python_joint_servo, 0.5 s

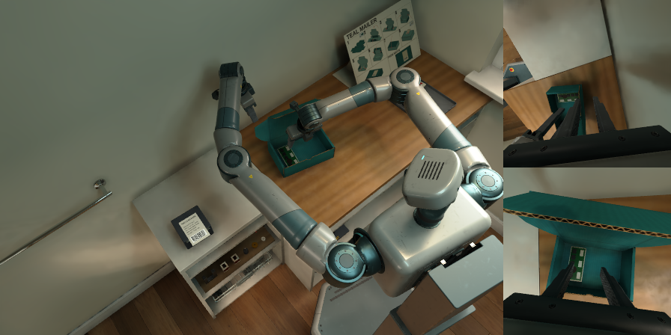R joints 96 11 -97 95 -104 83 -91, 657 34 119, 31 -2 -95, -7 -100 0, 64. L joints 99 21 -86 51 -77 95 -58, 780 171 240, -1 -21 -98, 100 0 -1, 30. Torso joints 690. Base. Camera -189 553 1455, 52 -18 -84, -45 -89 -9
right.servo_j([1.668, 0.197, -1.695, 1.652, -1.811, 1.442, -1.589])
right.gripper.move(0.064)
left.servo_j([1.729, 0.369, -1.499, 0.899, -1.350, 1.658, -1.004])
left.gripper.move(0.030)
torso.move(0.690)
base.move(0.000, 0.000, 0.000)

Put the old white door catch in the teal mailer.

right.servo_j([1.708, 0.629, -1.720, 1.993, -1.817, 1.437, -1.639])
left.servo_j([1.727, 0.371, -1.499, 0.902, -1.351, 1.655, -1.003])
torso.move(0.691)
